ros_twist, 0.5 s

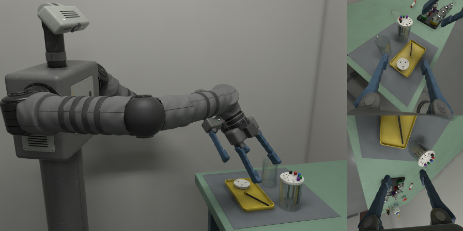R 710 -79 1018, 55 -11 -82, 61 73 31, 87. L 625 121 977, 58 -50 -64, -65 -76 0, 99. Camera 578 -1067 1489, -15 94 -30, 99 15 0

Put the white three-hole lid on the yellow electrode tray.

finished: true
